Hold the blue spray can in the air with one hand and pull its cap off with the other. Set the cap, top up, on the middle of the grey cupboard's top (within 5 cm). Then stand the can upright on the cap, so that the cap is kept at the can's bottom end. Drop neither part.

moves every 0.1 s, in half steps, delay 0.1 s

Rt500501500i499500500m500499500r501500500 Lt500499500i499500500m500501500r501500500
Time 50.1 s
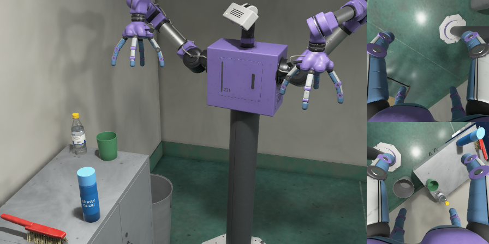C527 R448656709496595470400499509196t500390679i609500679m500609679r391500679 L623667636500600500410500544195t500610679i610500679m500390679r390500679

R488502481494500496500t500512500i488500500m500488500r512500500 L499506485504498505500t500488500i488500500m500512500r512500500
R468506450484500487500 L494512462508494516500i488500500m500512500r512500500
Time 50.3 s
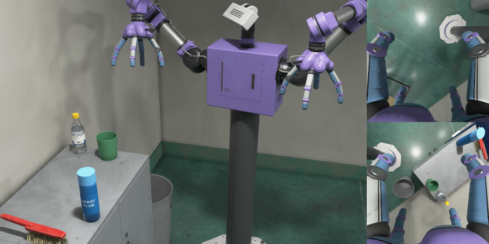C527 R447656708497595468400500509193t500394679i606500679m500606679r394500679 L623667635499600501410498543193t500606679i606500679m500394679r394500679

R453510424477500479500t500510499i489500499m500489499r511500499 L489522438514492525500t500490500i489500500m500511500r511500500
R446512416472500477500t500506499i490500499m500490499r510500499 L490530429515490528500t500494500i489500500m500511500r511500500
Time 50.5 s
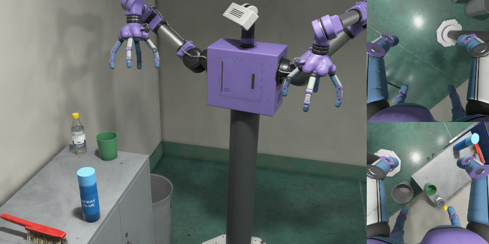C527 R441658697507590458401512508173t500403679i596500679m500596679r404500679 L621670627486599508409485539174t500597679i597500679m500403679r403500679

R444514417468500478500t500505500i489500500m500489500r511500500 L490540429514490531500t500495500i489500500m500511500r511500500
R442516417468500478500t500506500i488500500m500488500r512500500 L489544432513490534500t500495500i489500500m500511500r511500500
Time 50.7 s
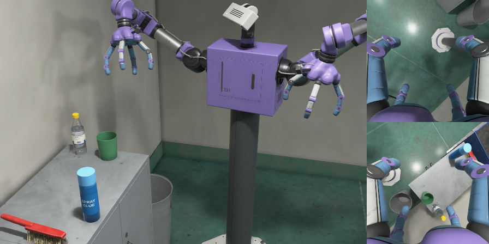C527 R436659688515584448402521506163t500407679i589500679m500589679r411500679 L619675619474596512411471534163t500593679i589500679m500411679r411500679

R443520419468502478500t500507500i487500500m500487500r513500500 L486548435513490534500t500494500i489500500m500511500r511500500
R446520422467504481500t500508500i488500500m500488500r512500500 L483552440512490532500t500492500i489500500m500511500r511500500
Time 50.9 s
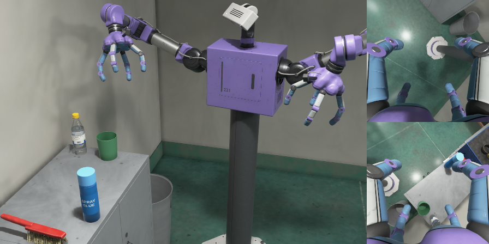C527 R431660682520578441404528504153t500410679i583500679m500583679r417500679 L618679614464592516413461530156t500591679i584500679m500416679r416500679

R445522425466504479500t500508500i488500500m500488500r512500500 L479554446512490532500t500492500i490500500m500510500r510500500
R447524424466504479500t500509500i488500500m500488500r512500500 L476556449513490534500t500491500i496500500m500504500r505500500
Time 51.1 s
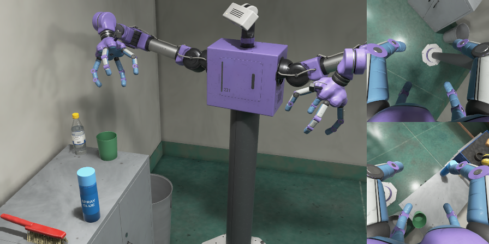C527 R425663673525568431407536502141t500415679i576500679m500576679r424500679 L615684608453586519417449525143t500585679i578500679m500422679r422500679

R450524427469504480500t500509500i488500500m500488500r512500500 L475558452511490534500t500491500i497500500m500503500r503500500
R453524434469506482500t500510500i495500500m500495500r505500500 L473556459510492531500t500502500
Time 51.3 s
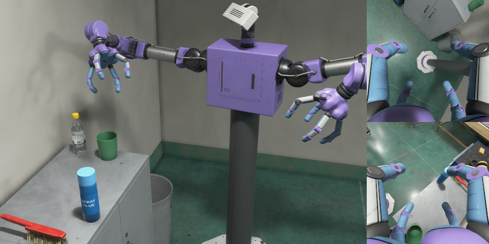C527 R420665665530557424410544498128t500421679i569500679m500569679r431500679 L612690603441578521424438519136t500580679i576500679m500424679r424500679

R455526438469506482500t500510500i495500500m500495500r505500500 L471554464510492531500t500495500i485500499m500515499r515500499
R453526439468508483500t500512500i496500500m500496500r504500500 L468558467510490532500t500497500i499500500m500501500r501500500
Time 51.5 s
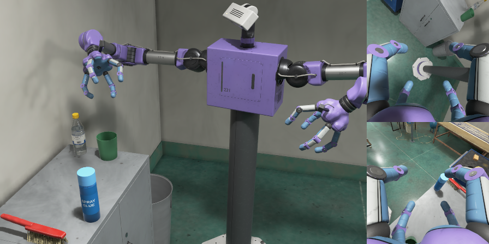C527 R416668659532547418413550494119t500427679i566500679m500566679r434500679 L609696600432570522431429514134t500581679i573500679m500427679r427500679

R454526436467508481500t500501500i499500500m500499500r501500500 L465560466509490535500t500494500r498500500
R459528439469510480500t500505500i489500499m500489499r511500499 L466558472509490533500
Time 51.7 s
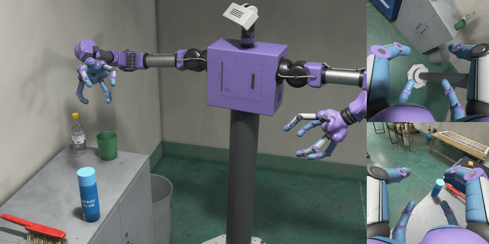C527 R411670652533534412417555490111t500433679i564500679m500564679r436500679 L605702596423559523441420509128t500576679i572500679m500428679r429500679

R461528442469510482500t500505500i498500500m500498500r502500500 L463554478510490532500
R462528442469512482500t500510499i489500498m500489498r511500498 L460554479510488532500
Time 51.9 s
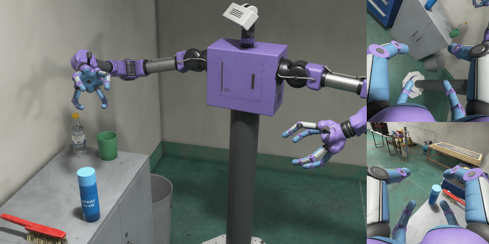C527 R407672646532521408421560487105t500435679i559500678m500559678r441500678 L601708594416549522451413503130t500575679i574500679m500426679r426500679

R464528439469512480500t500503500i503500500m500503500r497500500 L454558481510486532500
R464528441471514479500 L450558487510486532500
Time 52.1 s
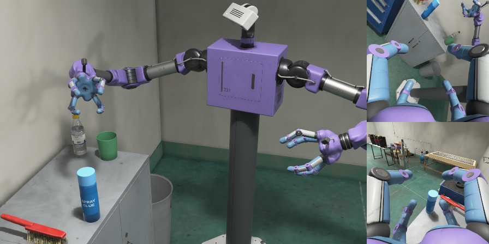C527 R403675639529508405425564483097t500440678i556500678m500556678r444500678 L596713592409537520462408497130t500575679i574500679m500426679r426500679

R467526442471516479500i506500501m500506501r494500501 L445556491511486534500
R471526442471518479500 L439556491513486534500
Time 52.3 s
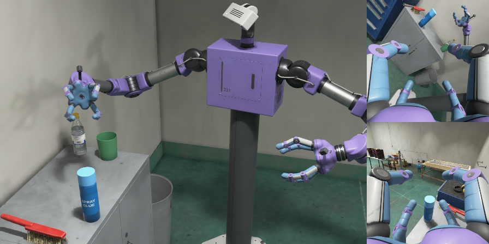C527 R399678632524496403429568480103t500438679i561500678m500561678r439500678 L590719591404524516474404492130t500575679i574500679m500426679r426500679

R473524446472518479500 L434554495514484531500
R477520451475518480500 L428548496515486527500
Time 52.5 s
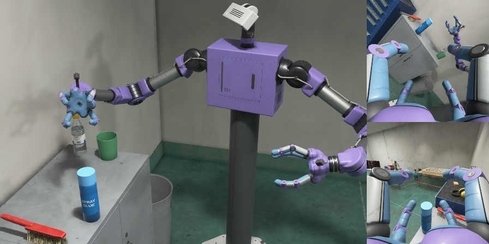C527 R396680626518485403434571477104t500438679i562500679m500562679r438500679 L583724590401511512487402485130t500575679i574500679m500426679r426500679

R482518453478518481500 L424544497515486522500
R485516455479520480500 L417538496514488520500
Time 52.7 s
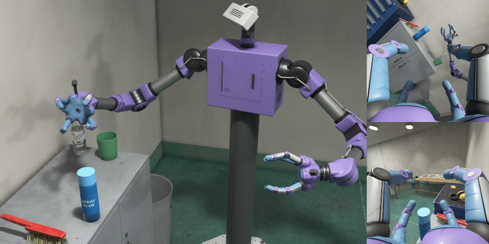C527 R393682621510475404437574475104t500438679i562500679m500562679r438500679 L574729589400502508496402479130t500575679i574500679m500426679r426500679

R485514455479520478500 L410534494515490518500
R486512454481522477500 L404530490516494513500
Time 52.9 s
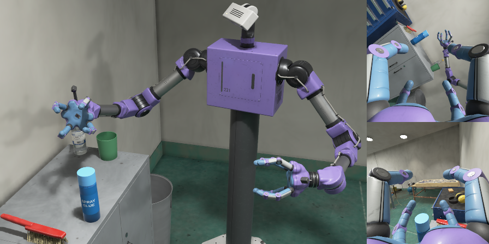C527 R391683616501468405442577473104t500438679i562500679m500562679r438500679 L565732589400494505504404474130t500575679i574500679m500426679r426500679

R490510452482524475500 L399528488516496509500
R492508452484526474500 L396526487517498506500
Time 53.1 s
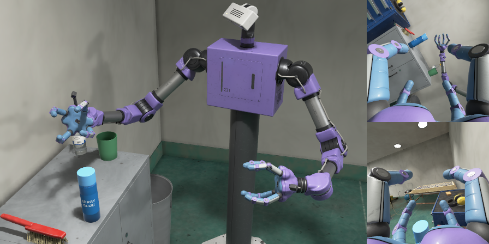C527 R390684610487461409448581472105t500438679i562500679m500562679r438500679 L551736587401489503510406466130t500575679i574500679m500426679r426500679

R493506453487526473500 L394522485519500504500
R495502455489526472500 L394518485517502500500
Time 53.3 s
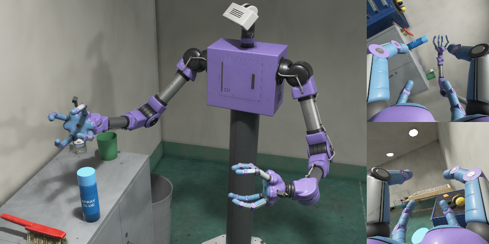C527 R388685605475459413454585473105t500438679i562500679m500562679r438500679 L539738585401487503511409460130t500575679i574500679m500426679r426500679

R499498458489526472500 L394518485516502498500
R499500458491526471500 L395516485516502496500
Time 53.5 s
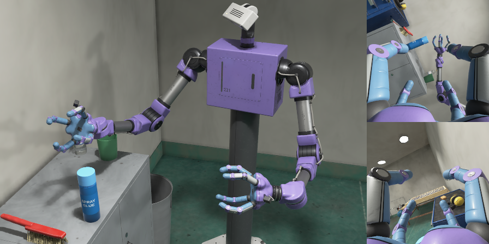C527 R388685601465459416459587474105t500438679i562500679m500562679r438500679 L530740584401486503511411455130t500575679i574500679m500426679r426500679

R501498459493526471500 L394514485515504494500
R502498461497526469500 L394512487515504494500
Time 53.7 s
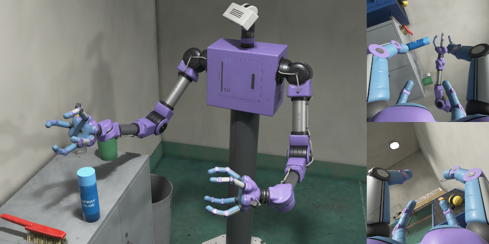C527 R388685597453461421466591475105t500438679i562500679m500562679r438500679 L518741583401487504509414450130t500575679i574500679m500426679r426500679

R503498463497524469500 L395512489516504492500
R505500464499524468500 L394512492515504490500
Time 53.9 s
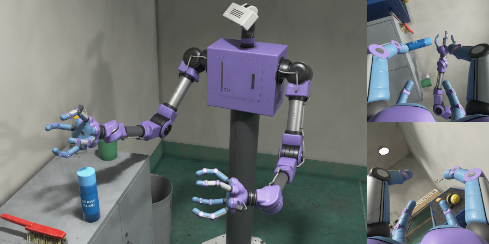C527 R388685593442466426475594477105t500438679i562500679m500562679r438500679 L506742582401488505507417445130t500575679i574500679m500426679r426500679

R506500466500524468500 L394510492517506489500
R507500467503520464500 L395510495517506489500
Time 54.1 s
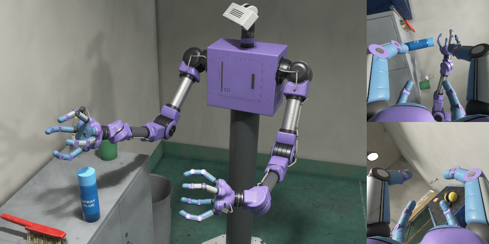C527 R388686588430476432487597479105t500438679i562500679m500562679r438500679 L492744582401492508502421438130t500575679i574500679m500426679r426500679

R508502471505518464500 L395510500516504487500
R509506473508518465500 L406510502516502485500
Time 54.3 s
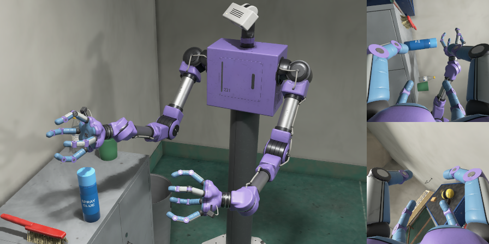C527 R388687586425484435496598481105t500438679i562500679m500562679r438500679 L483744582401494509499424434130t500575679i574500679m500426679r426500679

R510506477508516465500 L422508502512502487500
R512506480510514464500 L451508502507500491500
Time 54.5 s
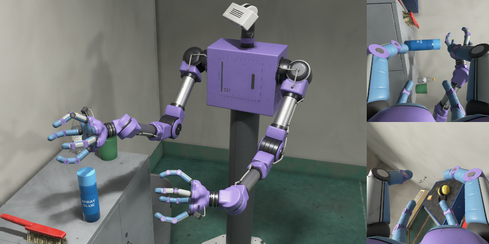C527 R390688583419499441511598484105t500438679i562500679m500562679r438500679 L472745583401498511494428430130t500575679i574500679m500426679r426500679

R512506482512510463500 L480504499504500494500
R514506486513508463500
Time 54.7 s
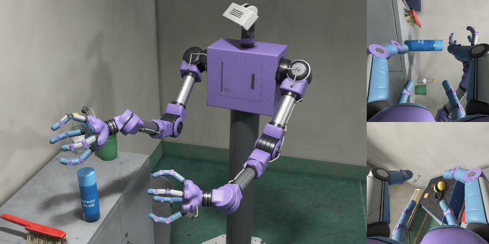C527 R391689582418509443520597486105t500438679i562500679m500562679r438500679 L471746583401499511493429429130t500575679i574500679m500426679r426500679

R513506491513506463500
R513508495515506462500
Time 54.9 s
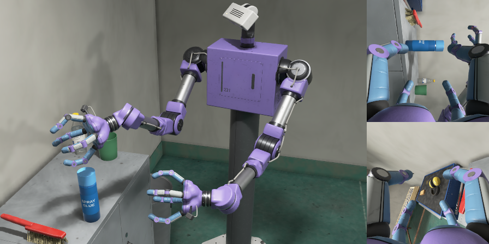C527 R392691581419523446533594490105t500438679i562500679m500562679r438500679 L471746583401500511493429429130t500575679i574500679m500426679r426500679

R514508497515504462500
R515508501516502464500
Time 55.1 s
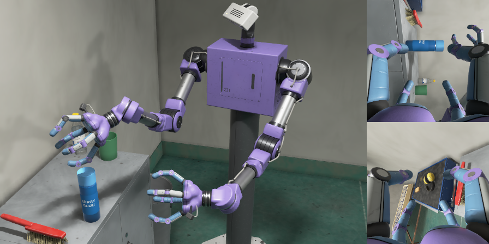C527 R394692581422536449545589495105t500438679i562500679m500562679r438500679 L471746583401500510493429430130t500575679i574500679m500426679r426500679

R515510505516500464500
R514512508515500462500
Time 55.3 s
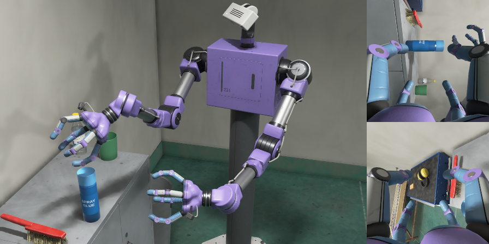C527 R396694581428549451556583499105t500438679i562500679m500562679r438500679 L471746583401500510493429430130t500575679i574500679m500426679r426500679

R514512509515498462500
R515514511515498462500
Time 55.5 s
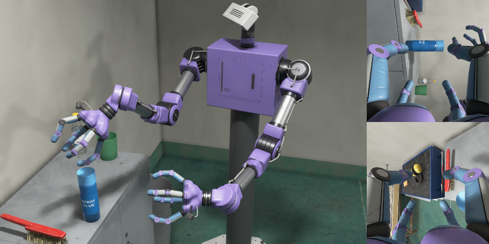C527 R398696582436561454567574504105t500438679i562500679m500562679r438500679 L471746583401500510493429430130t500575679i574500679m500426679r426500679

R516518513515498462500
R517522515515496462500
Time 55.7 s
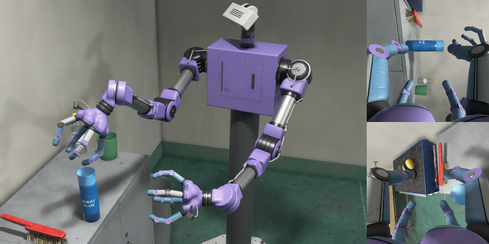C527 R400699584448574458579561509105t500438679i562500679m500562679r438500679 L471746583401500510493429430130t500575679i574500679m500426679r426500679

R517524517516496464500
R518526519516496464500
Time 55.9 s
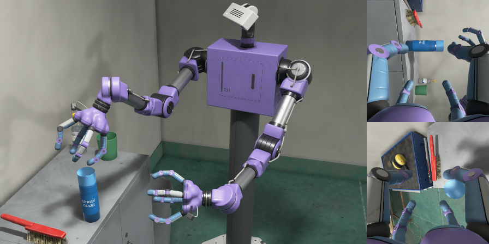C527 R402701586456580461584553513105t500438679i562500679m500562679r438500679 L471746583401500510493429430130t500575679i574500679m500426679r426500679

R519528521513496463500
R515528522512496465500
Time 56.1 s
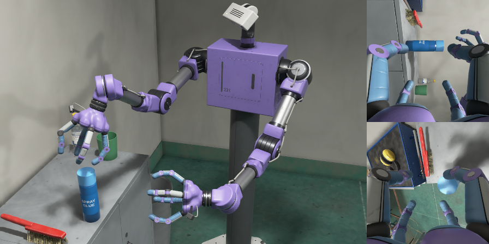C527 R405705589470589465591537517105t500438679i562500679m500562679r438500679 L471746583401500510493429430130t500575679i574500679m500426679r426500679

R514524518512496470500
R511516513507498480500
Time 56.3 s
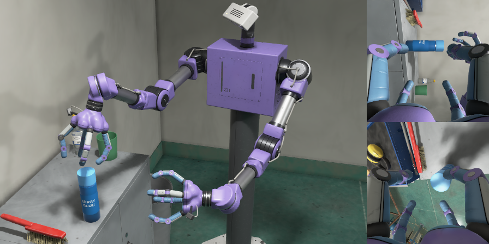C527 R407707590480593469594527519105t500438679i562500679m500562679r438500679 L471746583401500510493429430130t500575679i574500679m500426679r426500679

R505506507503498492500
hold
